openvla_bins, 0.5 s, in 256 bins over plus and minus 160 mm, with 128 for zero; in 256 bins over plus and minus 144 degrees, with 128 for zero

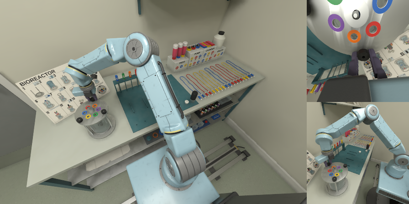R -334 -20 688, 1 63 78, -98 16 -12, 24. Base. Camera 711, 0 -63 -78

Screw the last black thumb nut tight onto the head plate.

125 134 123 128 158 165 0 128 128 128
